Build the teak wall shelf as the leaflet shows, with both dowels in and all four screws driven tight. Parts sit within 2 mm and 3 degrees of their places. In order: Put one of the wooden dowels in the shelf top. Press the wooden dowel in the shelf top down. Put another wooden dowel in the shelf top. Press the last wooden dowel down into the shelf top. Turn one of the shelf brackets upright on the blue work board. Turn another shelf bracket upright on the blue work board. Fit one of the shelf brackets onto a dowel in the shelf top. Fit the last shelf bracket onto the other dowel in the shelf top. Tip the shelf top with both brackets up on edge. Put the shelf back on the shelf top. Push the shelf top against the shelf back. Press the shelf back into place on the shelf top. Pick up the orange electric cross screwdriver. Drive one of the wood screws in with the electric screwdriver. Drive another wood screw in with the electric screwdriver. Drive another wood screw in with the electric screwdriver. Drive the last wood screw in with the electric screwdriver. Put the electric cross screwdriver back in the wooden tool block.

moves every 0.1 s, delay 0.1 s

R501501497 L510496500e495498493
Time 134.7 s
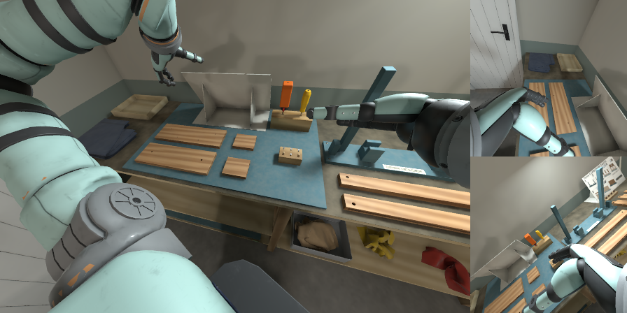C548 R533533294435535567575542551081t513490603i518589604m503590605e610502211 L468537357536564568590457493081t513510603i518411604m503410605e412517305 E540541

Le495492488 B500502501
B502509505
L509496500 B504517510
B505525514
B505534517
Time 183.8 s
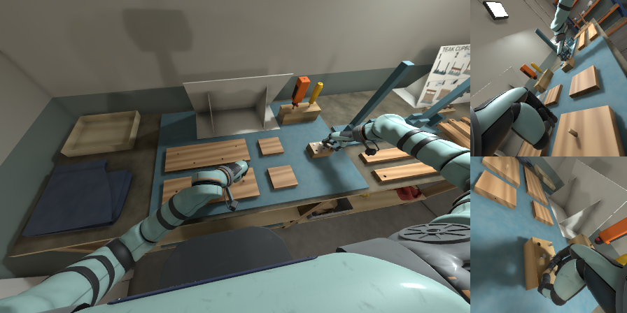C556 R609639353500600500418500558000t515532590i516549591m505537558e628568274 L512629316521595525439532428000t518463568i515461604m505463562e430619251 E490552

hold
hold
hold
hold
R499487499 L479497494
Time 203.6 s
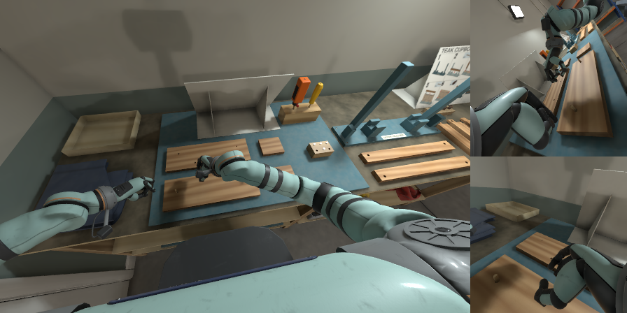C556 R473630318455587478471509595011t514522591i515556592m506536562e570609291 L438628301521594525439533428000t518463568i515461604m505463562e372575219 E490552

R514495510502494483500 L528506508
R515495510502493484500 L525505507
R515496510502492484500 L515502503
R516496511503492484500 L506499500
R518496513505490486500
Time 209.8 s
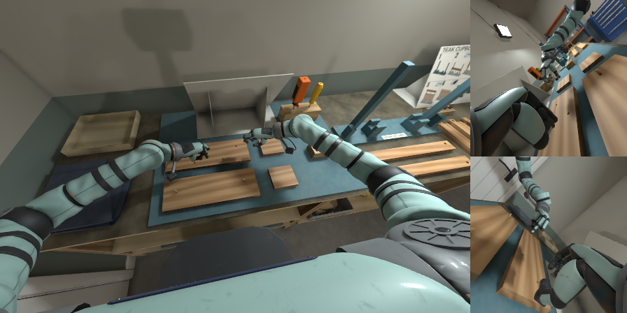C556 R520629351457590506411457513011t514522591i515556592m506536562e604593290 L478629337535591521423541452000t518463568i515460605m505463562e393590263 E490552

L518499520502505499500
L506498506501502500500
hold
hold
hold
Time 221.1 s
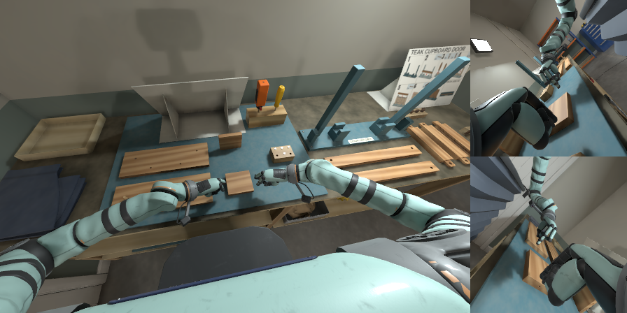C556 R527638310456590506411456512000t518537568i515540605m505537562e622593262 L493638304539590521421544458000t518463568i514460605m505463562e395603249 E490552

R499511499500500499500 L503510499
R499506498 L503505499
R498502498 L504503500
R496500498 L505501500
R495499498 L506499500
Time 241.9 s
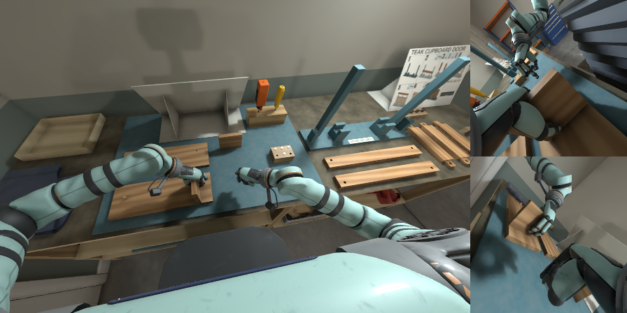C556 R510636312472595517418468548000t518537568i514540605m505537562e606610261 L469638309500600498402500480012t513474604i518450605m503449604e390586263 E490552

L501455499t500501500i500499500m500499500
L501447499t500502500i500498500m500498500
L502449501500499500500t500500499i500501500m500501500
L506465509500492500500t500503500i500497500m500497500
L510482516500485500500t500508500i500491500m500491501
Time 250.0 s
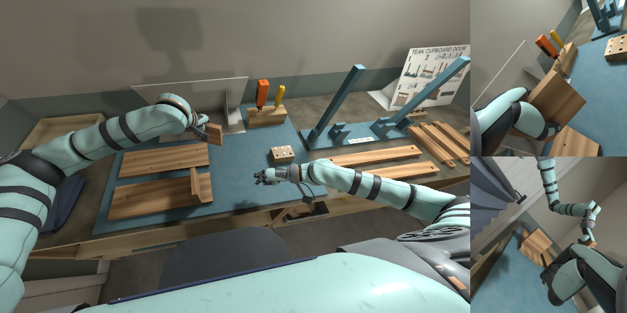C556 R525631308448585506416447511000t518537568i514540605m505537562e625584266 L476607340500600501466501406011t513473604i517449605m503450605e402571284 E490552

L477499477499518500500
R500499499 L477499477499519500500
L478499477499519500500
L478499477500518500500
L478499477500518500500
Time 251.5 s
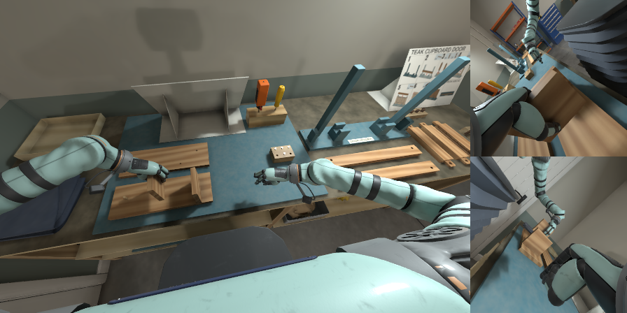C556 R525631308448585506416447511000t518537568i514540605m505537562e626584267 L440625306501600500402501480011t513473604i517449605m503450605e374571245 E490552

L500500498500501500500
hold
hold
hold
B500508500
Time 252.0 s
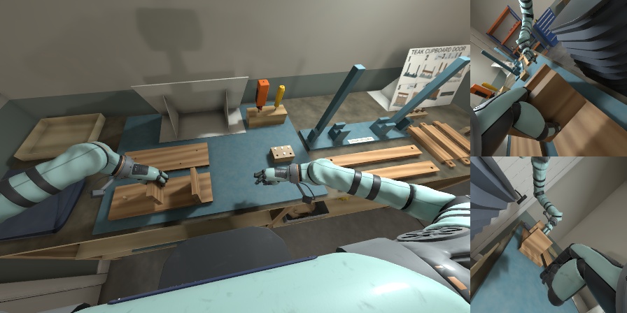C556 R525631308448585506416447511000t518537568i514540605m505537562e625584267 L439628304501600500402501482011t513473604i517449605m503450605e374572244 E490552

B500522499
B501537498
B501547498
L492501499 B501553498
B501552498
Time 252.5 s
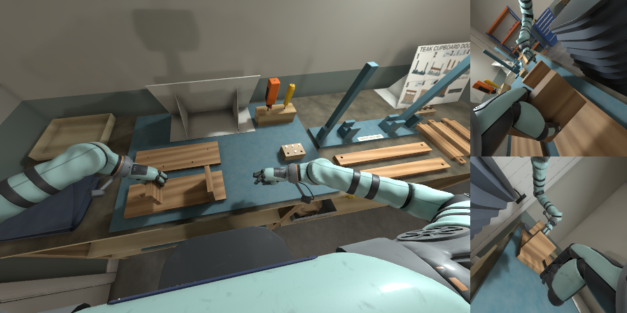C556 R524631309448585506416447511000t518537568i514540605m505537562e627584268 L437628305500600500402500482011t513473604i517449605m503450605e375572244 E490552

B500544498
B500532498
B500516499
hold
Lt501477491m501510496
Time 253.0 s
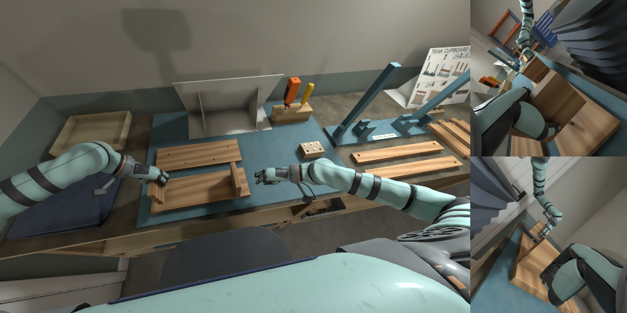C556 R526631309448585507416448511000t518537568i514540605m505537562e628584267 L440628305501600500402501482011t513473604i517449605m503450605e377572246 E490552

hold
hold
hold
hold
hold
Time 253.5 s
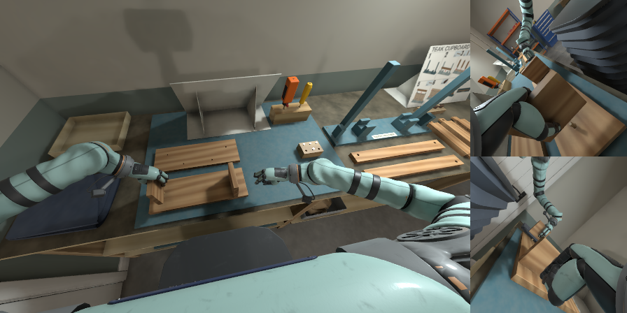C556 R525631309448585506416447511000t518537568i514540605m505537562e625584267 L439628305501600500402501482011t513474604i517450605m504450605e374572245 E490552

hold
hold
L501501496
L500504493499501500500
L500504493
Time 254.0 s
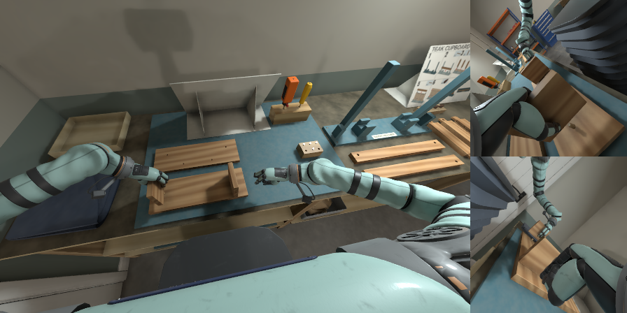C556 R525631309448585506416447511000t518537568i514540605m505537562e625584267 L439629304500600500402500482011t513474604i517450605m504450605e374572244 E490552

L501503494499501501500
L501503496
L501502498
L500501498
hold
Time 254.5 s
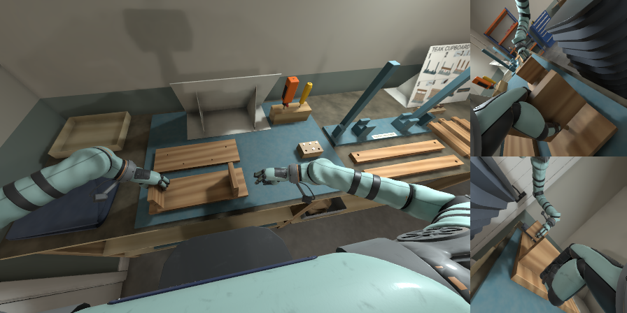C556 R525631309448585506416447511000t518537568i514540605m505537562e625584267 L439631302499600499401499484011t513474604i517450605m504450605e374573243 E490552

hold
hold
L500499499
L499500499501500500500i500513495m500510495
hold
hold
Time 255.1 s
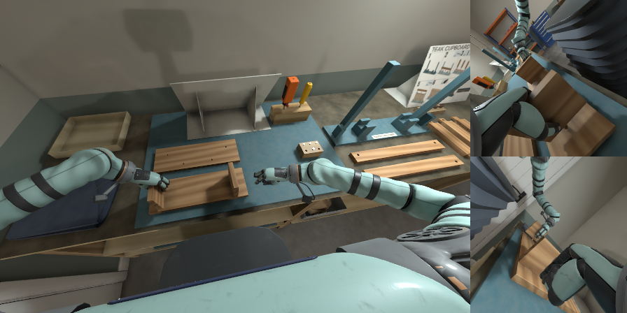C556 R525631309448585506416447511000t518537568i514540605m505537562e625584267 L438632302500600499401500483011t513474604i517450605m503450605e374573243 E490552

L500499499
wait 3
L500499499
L500501499
L500503499
L500504499
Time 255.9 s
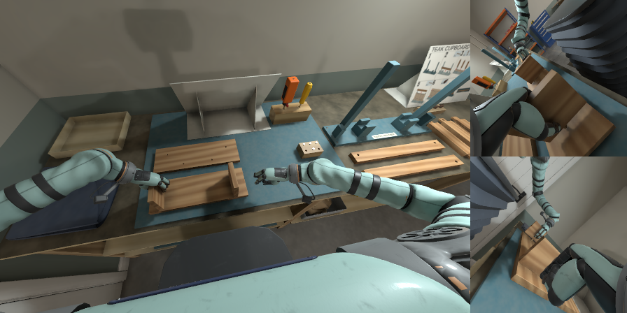C556 R525631309448585506416447511000t518537568i514540605m505537562e625584267 L438633302500600500401500484011t513473604i518449605m503450605e374574243 E490552

L500504499
L500505499
L499506499
L499507499
L500508499
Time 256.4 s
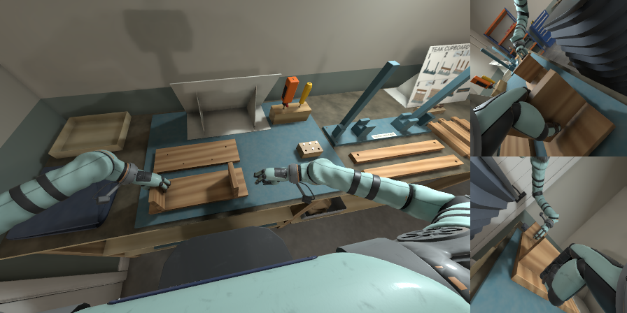C556 R525631309448585507416447511000t518537568i514540605m505537562e625584268 L438635302500600500401500484011t513474604i518450605m503450605e374575243 E490552

L499509498
L499509498
L499510499t503476490m501508497
L499511499
L499512498
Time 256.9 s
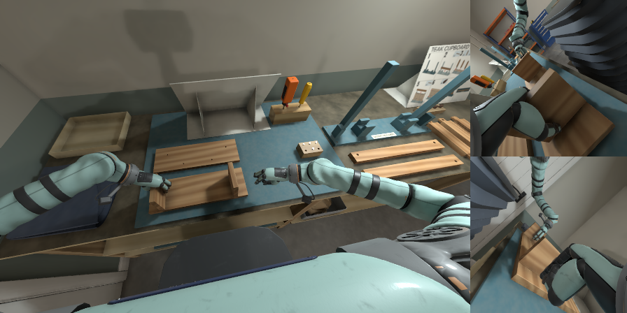C556 R524631309448585507416447511000t518537568i514540605m505537562e624585268 L438636303500600500401500484011t513474604i518450605m504451604e375577244 E490552

L499513498
L499514499
L499515498
L498516498
L499499501500500500500
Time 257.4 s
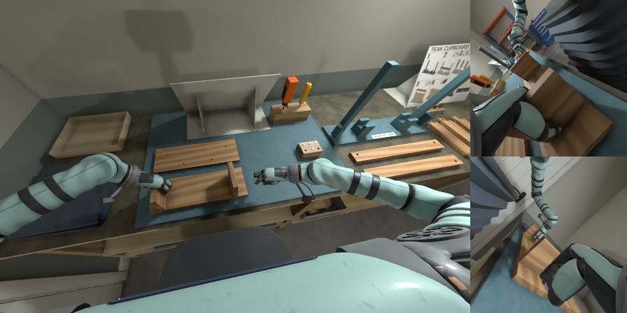C556 R524631309448585507416447511000t518537568i514540605m505537562e624585268 L438638303499600500401499483011t513475604i518451604m504451604e375578244 E490552

L498498499
hold
L499499498500500499500
hold
hold
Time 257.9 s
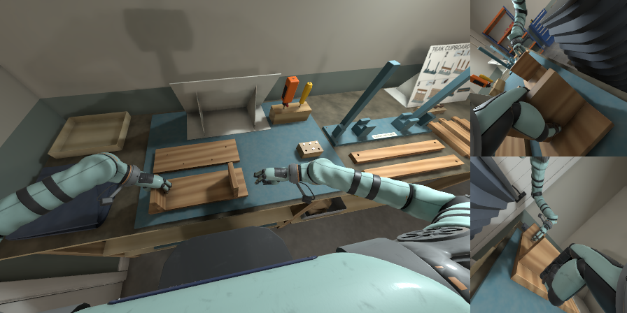C556 R525631309448585506416447511000t518537568i514540605m505537562e625584267 L438638302499600500401499484011t513475604i518451605m504451605e375577243 E490552

Lt502477491
L499500498t501488497i500506498m500504499
L499496498t500501500i500499500m500500501
L499477499m500499500
L499456499t500501500i500498500m500498499
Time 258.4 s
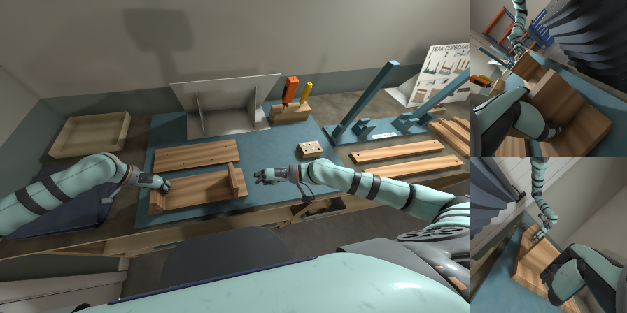C556 R525631309448585506416447511000t518537568i514540605m505537562e625584267 L438636302499600499401499483014t513476605i518449605m504449606e375577243 E490552

L499448499t500502500i500498500m500498499
L500450499t500503500i500497500m500497500
L500469499t500508500i500491500m500490500
L500489499t500512500i500486500m500485500
Lt500510500
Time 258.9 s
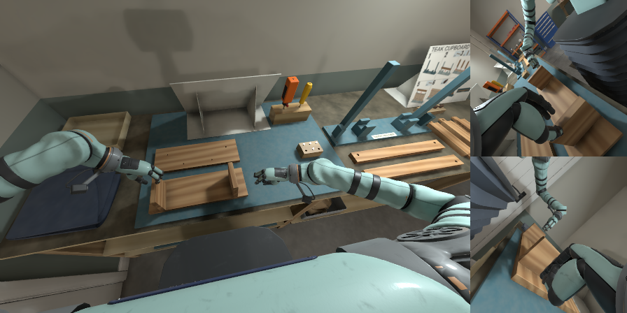C556 R525631309448585506416447511000t518537568i514540605m505537562e625584267 L438615302499600500401499483026t513481605i518442605m504442605e371563244 E490552

hold
R500499499
hold
Lt504498500i500496500
Lt525485499i501486499m500490502
Lt542466488i503463490m500469499
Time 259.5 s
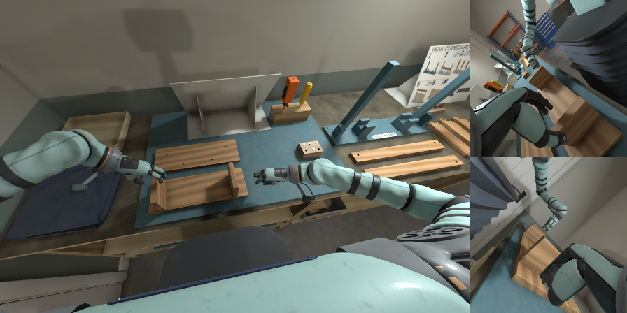C556 R525631309448585506416447511000t518537568i514540605m505537562e625584267 L438615302500600500401500484044t513489605i518432605m504432605e371563244 E490552

Lt542449473i504456481m500451489
Lt518441462i503464479m500452480
Lt491450466m500469482
Lt485470478i501491492m500486489
Lt490488492i499499500m500497497
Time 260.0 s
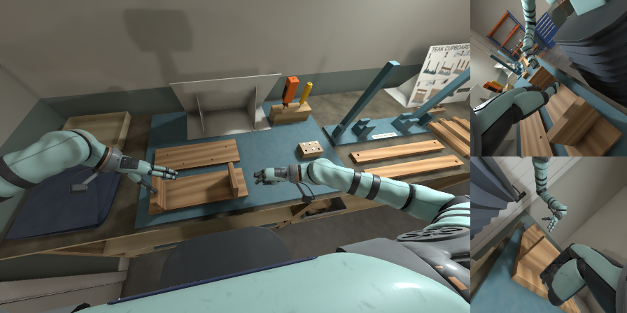C556 R525631309448585506416447511000t518537568i514540605m505537562e625584267 L438615302500600500401500484033t559425571i522384585m504376591e371563244 E490552

Lt497504503i495518515m499517512
Lt496518510i492546525m499557517
Lt488530511i493568519m501583490
Lt477538503i497558508m502569466
Lt475534496m503537459
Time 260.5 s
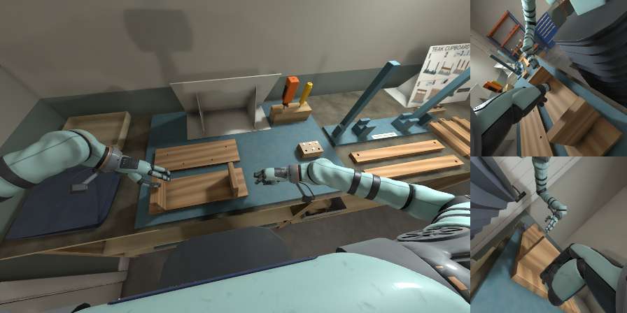C556 R525631309448585506416447511000t518537568i514540605m505537562e625584267 L438615302500600500401500484000t541433573i513433608m502444596e371563244 E490552

Lt482523496i501514498
Lt490512497i500505499
Li500504499
L497499496501499497500t498502498i500504499m500500499
R499499498 L491500490503495491500
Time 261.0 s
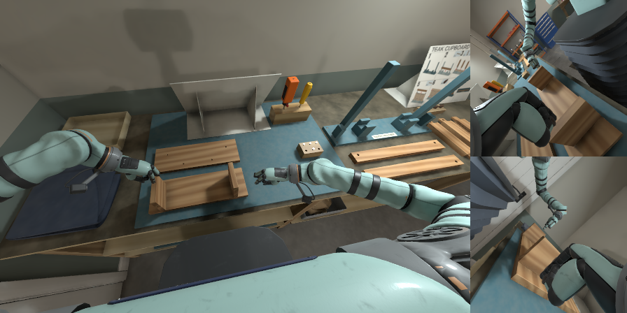C556 R525631309448585506416447511000t518537568i514540605m505537562e625584267 L438615302500600500401500484000t519462569i514456606m505464563e371563244 E490552

R498499496 L486500485505492487500
R498498496 L484501484505492487500
R499499497 L485501484505492487500i500501500
R499499497 L485501485505492486500
R499499497 L486502486504492487500
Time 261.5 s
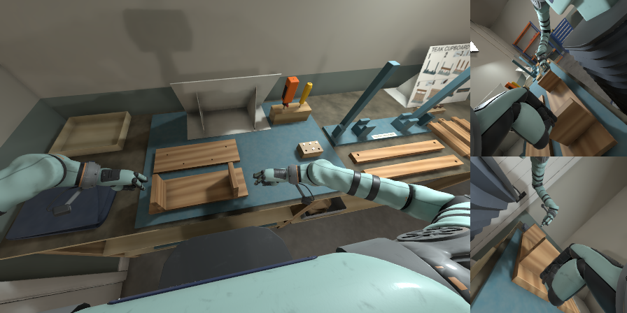C556 R524631308448585507416447511000t518537568i514540605m505537562e625584268 L432615296521597509407522472000t518463567i514459605m505464563e369561225 E490552

R499499497500499500500 L487503487504492488500
R499499497 L488508488504493489500e507521469
R499499497 L488515488504494489500e512535468
R499499497501500500500 L489525488503494490500e518545469
R498499497 L491536489503494492500e525552474
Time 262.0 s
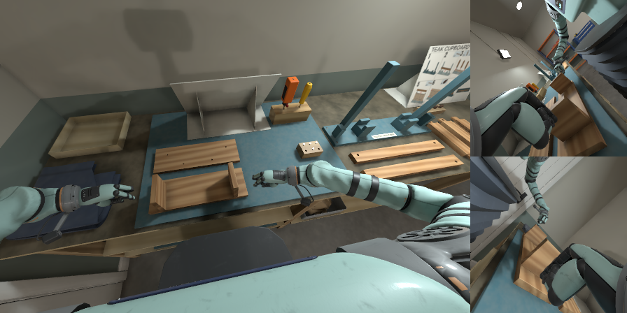C556 R523632307448585506416447511000t518537568i514540605m505537562e625585268 L424621289542588522420547462000t518463567i514460605m505464563e374574204 E490552

L494532492502496495500e521540483
L498515496501498498500
hold
L501498500
hold
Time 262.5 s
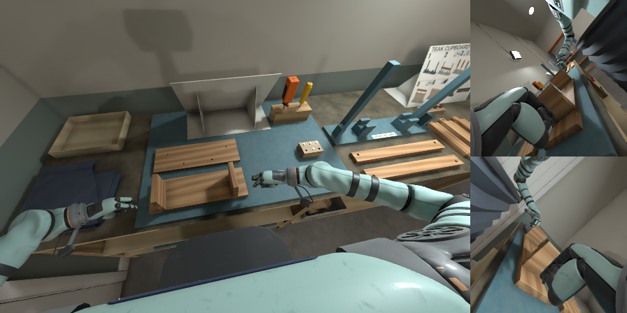C556 R523631306448585507416447510000t518537568i514540605m505537562e625584268 L422631286547585526426553459000t518463567i514460605m505464563e380585199 E490552

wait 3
R500499499
hold
hold
R497513499 L503514501
R494526498 L505528502
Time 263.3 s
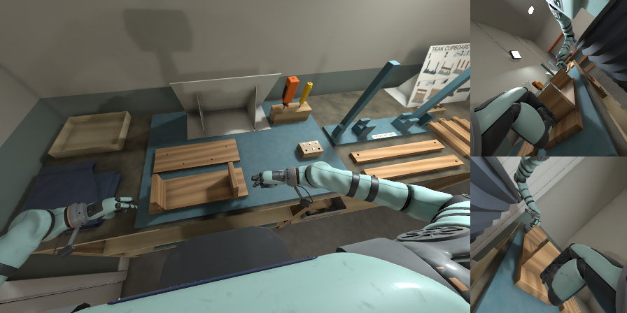C556 R522632306448585507416447510000t518537568i514540605m505537562e625585268 L423632287546585526426553459000t518463567i514460605m505464563e379585199 E490552

R495525498 L504526501499500500500
R498518498500500500500 L503517500
R499511499 L502510500
R499506499 L502506500
R497503499 L504502500
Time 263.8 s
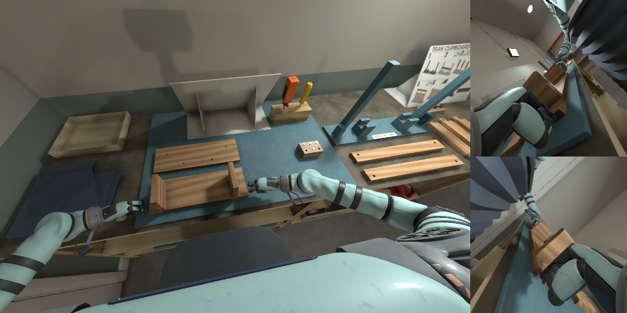C556 R520644306447585506416447510000t518537568i514540605m505537562e619595264 L425644287547585525426553459000t518463567i514460605m505464563e384593202 E490552

R495501498 L506500500
R491499497 L510499501
R488498497 L512499502
R490498497i499505502 L510499500i499495502
R497499497i498511504 L509500499i499493503
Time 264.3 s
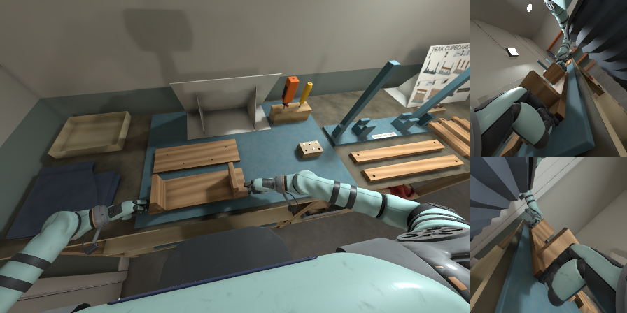C556 R516644305448585507416447510000t518536568i516530600m505537562e618595266 L428644288546585525426553459000t518463567i516469600m505464563e384594202 E490552

R509500498i498510505 L517500500i498491504
R520500500i497515506 L528500502i498489505e503506506
R526499502i498514505 L534499505t500499500i497481508e504507509
R528499504 L535499507i496479508e505509510
R527499504500501501500 L533498507i496477508
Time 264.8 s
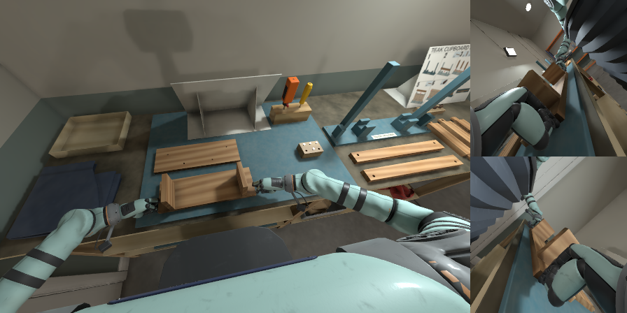C556 R528645307448585507416447510000t518536568i516530600m505537562e622594260 L440645291546585525425552459000t518464568i517472599m505464563e386597206 E490552

R524500504i497517506e507494490 L531498506500501499500i496476508
R518500502i497518507 L527498504
R513500501i496519507 L522498503i496477507
R506500500i496522508 L515498502i496476507
Ri496523508 Li496475507
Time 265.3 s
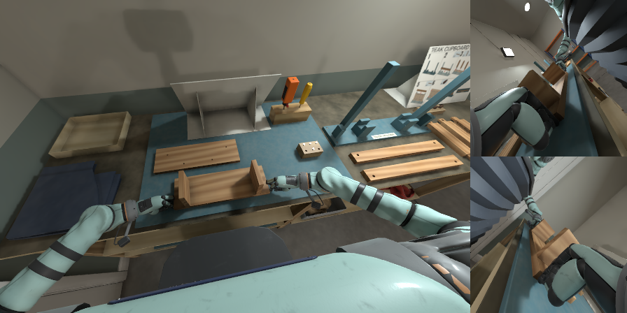C556 R538644309448585507416447511000t518536568i516530600m505537562e625591256 L449645293546585525425553460000t518464568i516470600m505464563e387599210 E490552

Ri496523508 L506499500i495472507
Ri495525508 Li495473507
Ri495526508 Li495472507
Ri495527508 Li495472507
R496499499 L507498500i495471507
R496495498500500502500i495528508 L507494499501500499500i495470507
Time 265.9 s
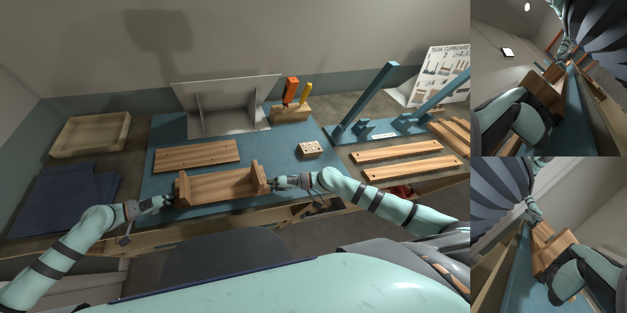C556 R538644309448585507416447511000t518536568i516530600m505537562e625591256 L449645293546585525425553460000t518464568i516469601m505464563e387599210 E490552

R497490496500500503500 L506488497502500497500i495468506
R497485489501500505500i495529508 L507484491503500496500i495467506
R498482482503500506500i495530508 L508482484505500495500i495466506
R499482477504500507500 L508481480506500495500
R499484476505500507500 L509483479507500495500i494465506
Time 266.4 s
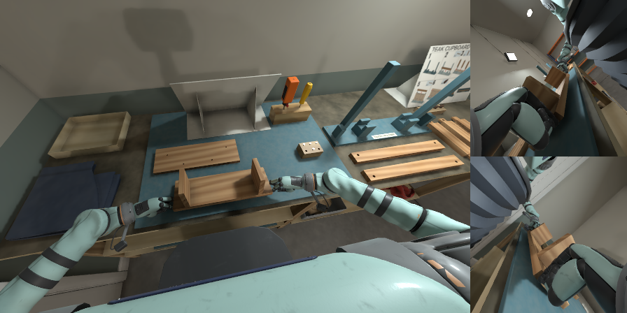C556 R539639305443582509419443510000t518536568i516531600m505537562e627589250 L450639289550582528427557462000t518464568i516468601m505464563e387598203 E490552

R498484478506500507500i495530507 L509484480508500495500i494464505
R498483482507500507500i495531507e495508469 L508483483509500496500i494463505
R497482487507499507500e493510473 L507481489509500496500i494463505
R496482493507499507500e492510480 L506481495509501496500i494462505
R495482499507500505500i495531506e491511487 L505482502508501498500i494462504
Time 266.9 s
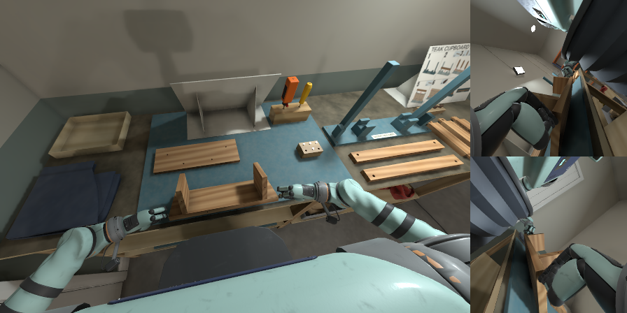C556 R541630296435574517425433502000t518536568i516532601m505537562e627589235 L451630280555573540431567472000t518463568i516466602m505464563e392597191 E490552

R494483506506500503500i495532506 L504483508507500499500i494461504
R492486515504500502500 L502485516504500499500i494461504
R490489522i495533506 L501488524
R490493525497500501500i494534506 L500492527497500498500i494461503
R490496526492500500500i494535506 L500495527493500498500
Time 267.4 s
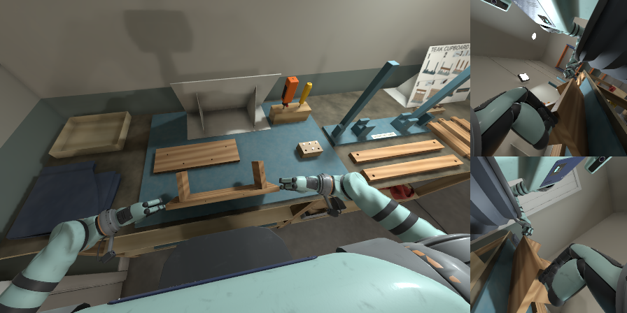C556 R540621304432569523428430496000t518536568i516533602m505537562e625592240 L449621288556569546432570478000t518463568i515463603m505464563e389598198 E490552

R491500525491500499500i494535506 L500499527491500498500i495463503e486497532
R491502524491500499500i494536505e493507526 L501501525491500498500i495464502
R491502521491500499500i494537505e492508523 L502502522491500497500i495465502
R491501517491500499500 L502501519491500497500i495466502
R492501512493500499500 L503501514493500498500
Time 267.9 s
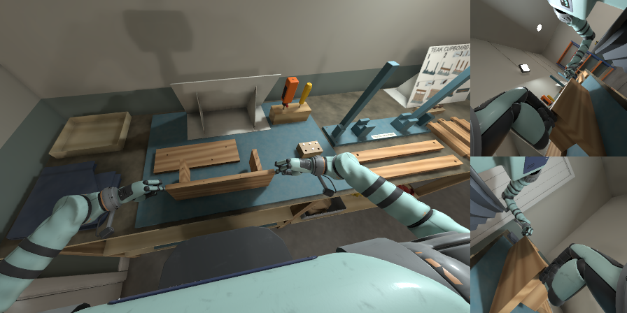C556 R539620315433574512427432506000t518537568i515536603m505537562e624592251 L447621299558573535434568468000t518463568i514459605m505464563e384596210 E490552

R493501508495501500500 L503500509495500499500
R494500503 L504500504
L505500501499500499500
R493499497i495533503 Li496469501
hold
